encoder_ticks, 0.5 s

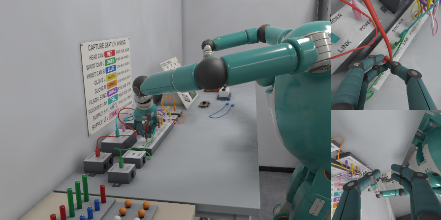R joints 67 91 -64 92 -33 77 16, 415 -308 1005, -12 74 -67, -97 7 25, 23, tips 0 -21 145, 12 19 147, -12 19 147. L joints 81 49 -75 68 -71 56 -115, 602 128 872, 13 -48 -87, -80 -56 20, 0, tips 0 7 145, 12 -11 147, -12 -2 144. Torso joints 474. Base. Camera 201 1360 1275, 25 -94 -24, -97 -25 -3
2813,3084,1315,3092,1669,2922,2230,23,0,-21,145,12,19,147,-12,19,147,2970,2607,1196,2826,1244,2689,738,0,0,7,145,12,-11,147,-12,-2,144,474,0,0,2048

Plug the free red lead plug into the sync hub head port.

2813,3084,1315,3091,1669,2922,2230,23,0,-20,145,12,19,147,-12,20,147,2961,2596,1198,2808,1247,2689,726,0,0,-2,140,12,6,139,-12,1,142,474,0,0,2048
